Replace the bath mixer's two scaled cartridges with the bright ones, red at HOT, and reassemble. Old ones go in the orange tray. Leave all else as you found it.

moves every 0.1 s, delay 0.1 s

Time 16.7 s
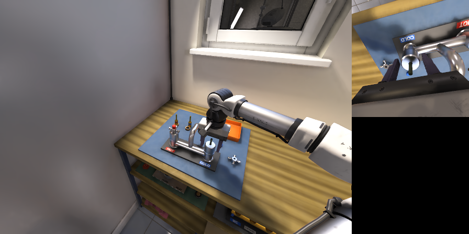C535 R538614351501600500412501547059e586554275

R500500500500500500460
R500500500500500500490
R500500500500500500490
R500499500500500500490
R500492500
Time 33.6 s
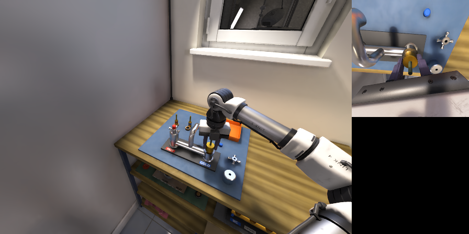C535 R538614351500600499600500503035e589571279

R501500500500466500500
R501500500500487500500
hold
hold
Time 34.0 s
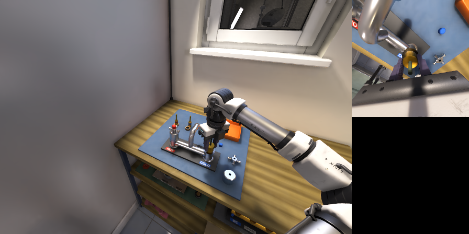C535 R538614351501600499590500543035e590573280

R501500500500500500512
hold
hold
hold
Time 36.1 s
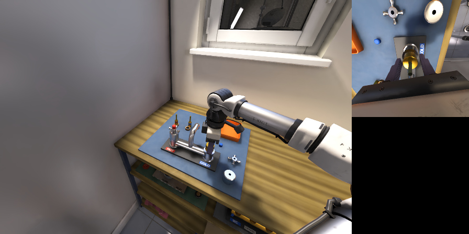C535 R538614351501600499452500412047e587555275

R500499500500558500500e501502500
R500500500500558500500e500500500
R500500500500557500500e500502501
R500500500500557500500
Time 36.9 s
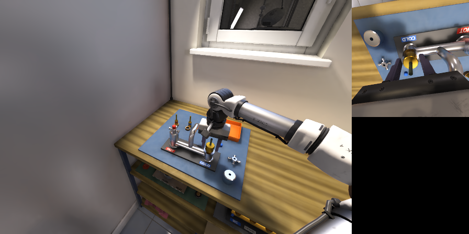C535 R538614351500600499418500557047e587556275

R499499500500557500500
R500500500500557500500e500499500
R501500500500558500500e501501500
R500501500500558500500
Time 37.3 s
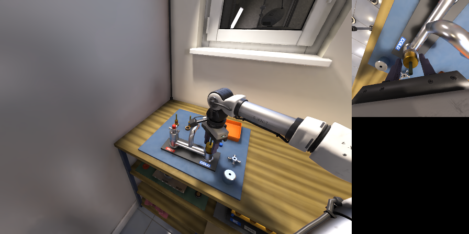C535 R538614351500600500498500600047e587556275

R500500500500557500500
R500499500500553500500e493483497
R500500500500534500500
R500500500500513500500
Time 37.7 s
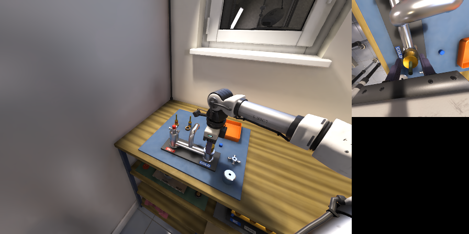C535 R538614351501600499563500578047e584549274

hold
R500500500500500500500
hold
R500500500500500500460
R500500500500500500460
R500500500500500500460
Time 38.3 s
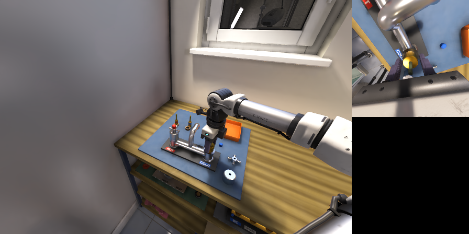C535 R538614351501600499565500576047e584548274

hold
R500500500500500500460
hold
R500500500500496500500
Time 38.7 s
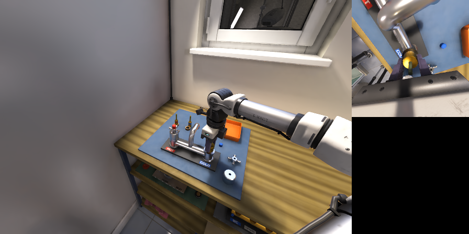C535 R538614351501600499565500576035e584548274

R500500500500477500500
R500500500500456500500
R500500500500445500500
R500500500500443500500
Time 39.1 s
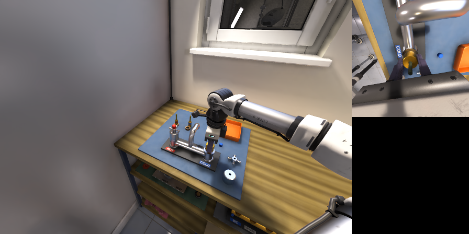C535 R538614351500600500517500598035e586553275

R500500500500442500500e507522504
R500500499500442500500
R500500499500443500500
R500500499500443499500
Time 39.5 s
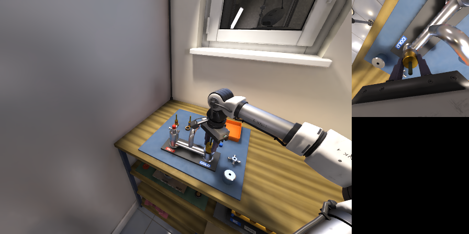C535 R538614351500600500431500572035e588562277

R500500499500442499500
R501500499500442500500
R501500499500443499500
R501500499500443499500
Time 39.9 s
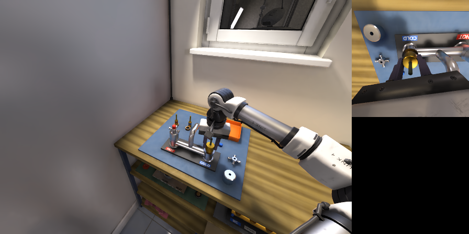C535 R538614351500600500400500507035e589568278

R501500499500443499500e500500500
R501500499500443499500
R501500499500443499500
R501500499500442499500e500496498
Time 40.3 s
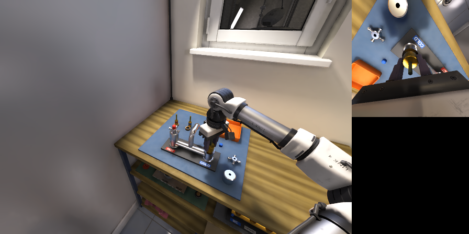C535 R538614351500600499436499423035e589570279

R501500499500442499500e500493497
R501500499500443499500
R501500499500443499500e500500500
R501500499501443500500e499494498
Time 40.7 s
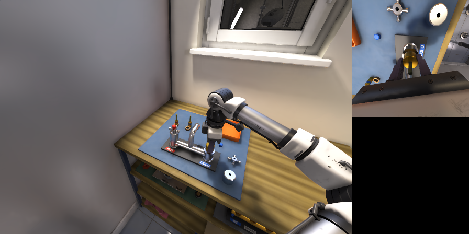C535 R538614351500600499503499400035e589570279

R502500499501442500500
R501499500501442500500e500497498
R501499500500443500500e500495498
R501499500501443500500
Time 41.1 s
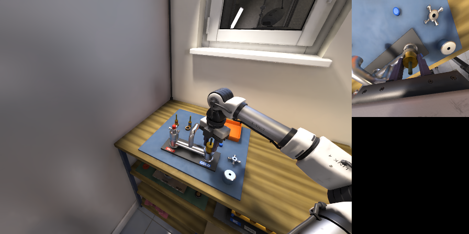C535 R538614351500600499577499436035e589568279

R501498500501443500500e501505500
R501498500500443500500e500495498
R501497500500443500500
R501497500500446500500
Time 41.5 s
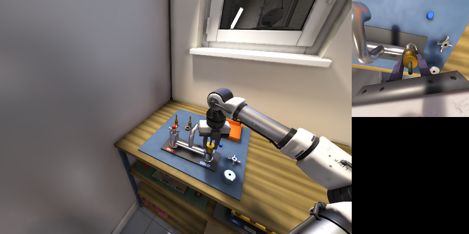C535 R538614351501600499597500523035e589569279

R501497500500465500500
hold
hold
hold
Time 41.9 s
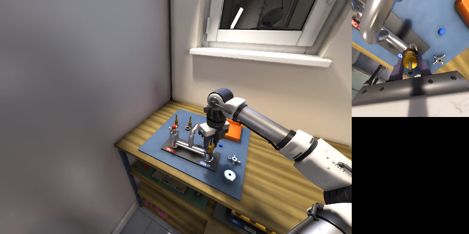C535 R538614351501600499590500543035e589571279

R501497500500500500512
hold
hold
hold
R500499500500501500500
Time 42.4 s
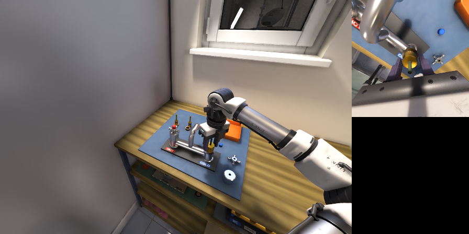C535 R538613351501600499590500543047e589571279

hold
R500500500500513500500
R500500499500535500500
R500500500500551500500e498484496
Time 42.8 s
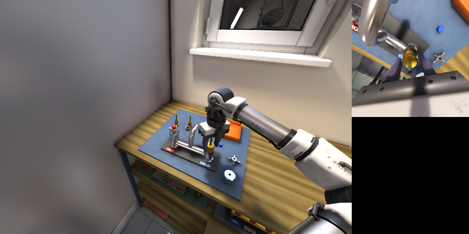C535 R538613351501600499599499512047e589570279

R500500500500556500500
R500500500501557500500
R500500500501558500500
R500500500500558501500
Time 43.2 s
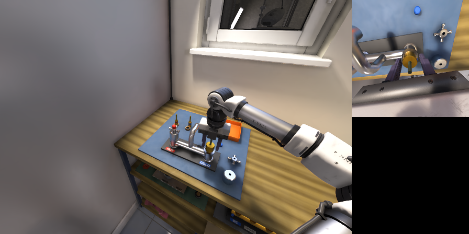C535 R538613351501600500582499443047e588562277

R500500500500557501500
R500501500500557500500
R499500500500557500500e496486497
R499500500500558500500e499496499
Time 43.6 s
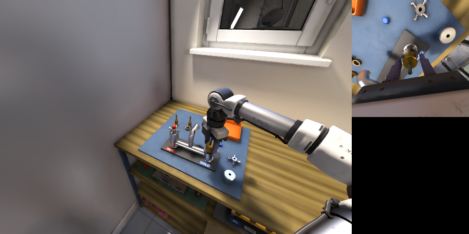C535 R538613351501600499502499400047e587556276

R500500500500558500500
R500500500501557500500e501503500
R500500500501557500500
R500501500500557501500e502505500
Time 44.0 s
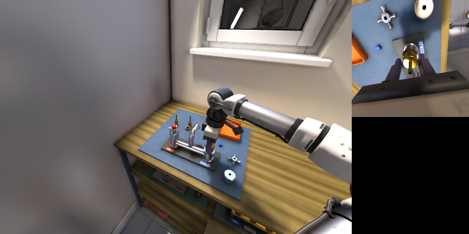C535 R538613351501600500435500424047e587555275

R500500500500557500500e501503501
R500500500500557500500
R500500500500558500500e499499501
R500500500500558500500
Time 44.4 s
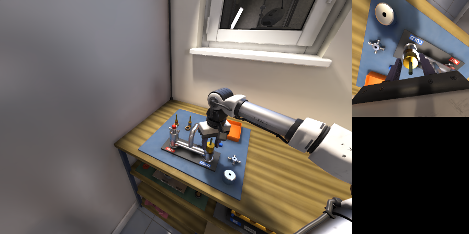C535 R538613351501600499400500498047e587555275

R500501500500557500500e501503501
R500500500500557500500e501502500
R500500500500557500500e501502500
R500500500500558500500e500501500
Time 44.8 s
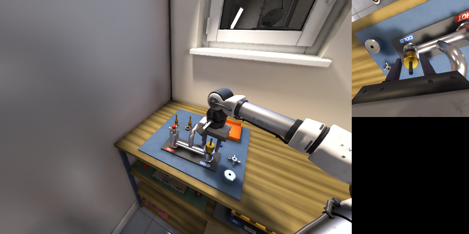C535 R538614351500600499439501579047e587556275

R500500500500558500500e499498500
R500500500500557500500e501503501
R500500500500557500500
R499501500500557500500e497490498
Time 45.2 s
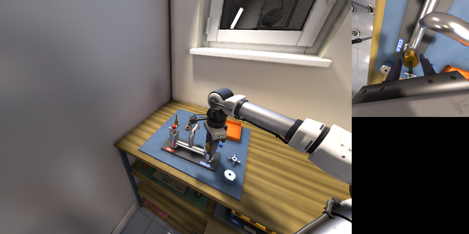C535 R538614351500600499518501598047e586555275

R500500500500558500500
R500500500500545500500
R500500500500523500500
hold
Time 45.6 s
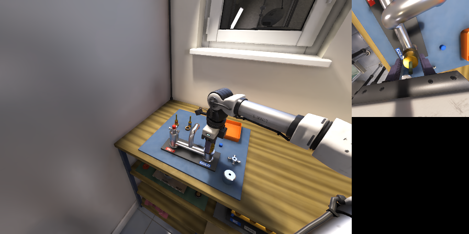C535 R538614351500600499564500577047e585550274

hold
hold
R501500500500500500460
R501500501500500500460
R501500501500500500460
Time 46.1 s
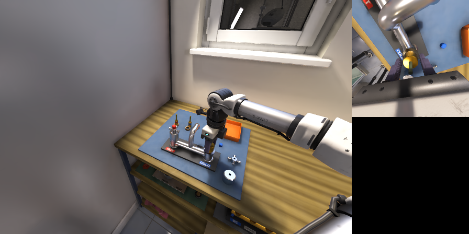C535 R538614351500600499565500576047e585550274

R500500500
R500500500500500500460
R500500500500500500490
R500500500501488500490
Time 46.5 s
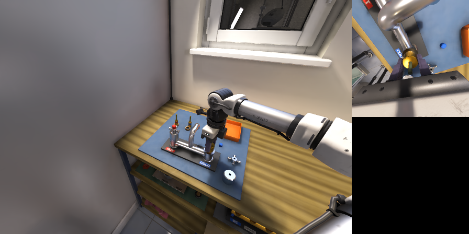C535 R538614351500600499565501576036e585550274

R500500500500468500490
R501500500500453500500e506518503
R500500500500449500500
R500500500500448500500
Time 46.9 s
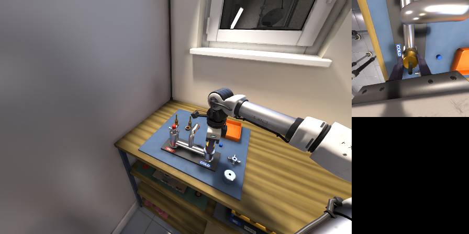C535 R538614351500600499503501600036e587555275

R500500500500448500500
R500500500500447500500
R501500499500447500500e504518504
R501500499500448500500
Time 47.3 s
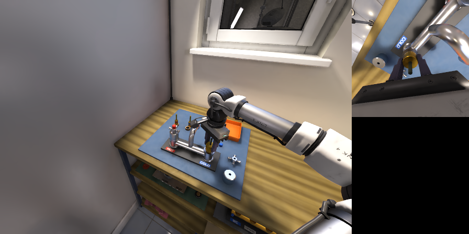C535 R538614351500600499432501574036e588562277

R501500499500448500500
R501500499500448500500
R501499499500448500500
R501499499500447500500e501507501
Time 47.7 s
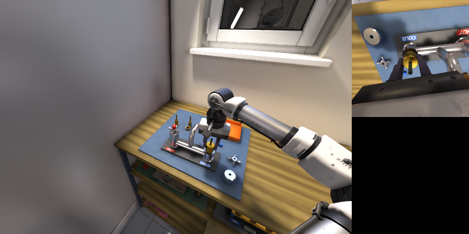C535 R538614351500600499401500516036e589568278

R501498499500447500500e500497498
R501498499500448500500
R501497499500448500500
R502497499500459500500e500499499
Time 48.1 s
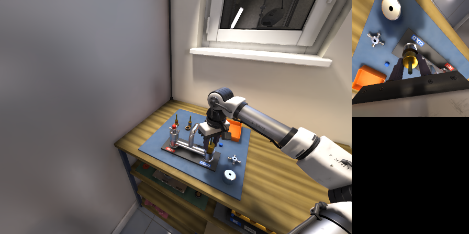C535 R538613351500600499423500437036e589569279

R502497499500479500500
hold
hold
R502497499500479500500
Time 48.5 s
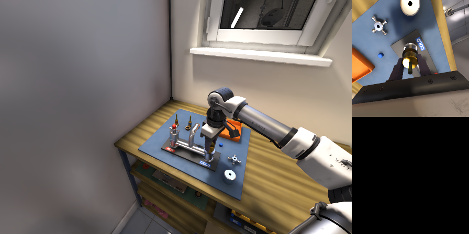C535 R538613351500600499432500427036e589568278

R502497499500457500500e499494499
R502497499500448500500e500493497
R502497499500447500500
R502499499500446499500e500499499
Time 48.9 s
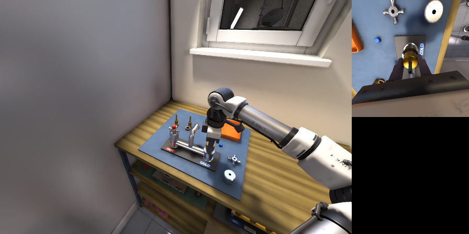C535 R538613351500600500501500400036e589569278

R501500500500446499500e499494499
R501500500500446499500
R501500500500450500500
R501500500500468500500
